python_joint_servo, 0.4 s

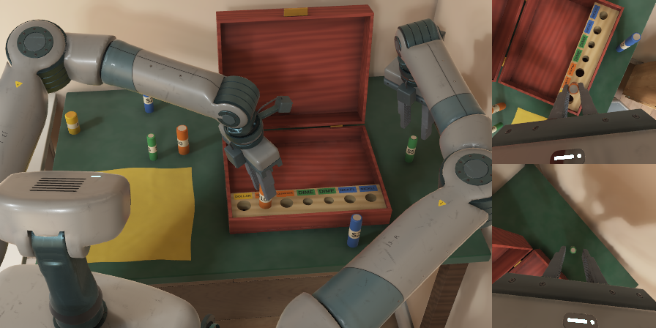R joints 108 40 -100 65 89 -88 55, 781 -418 104, 22 -14 -97, -52 -85 0, 42. L joints 116 4 -100 100 102 -69 53, 542 -139 86, 20 -17 -97, -65 -76 0, 24. Torso joints 455. Base. Camera -362 -330 1044, 70 18 -70, 24 -97 0
right.servo_j([1.884, 0.701, -1.754, 1.143, 1.557, -1.540, 0.969])
right.gripper.move(0.042)
left.servo_j([2.021, 0.076, -1.749, 1.740, 1.781, -1.205, 0.928])
left.gripper.move(0.024)
torso.move(0.455)
base.move(0.000, 0.000, 0.000)

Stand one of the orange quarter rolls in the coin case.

left.servo_j([2.006, 0.074, -1.761, 1.751, 1.758, -1.192, 0.943])
left.gripper.move(0.000)
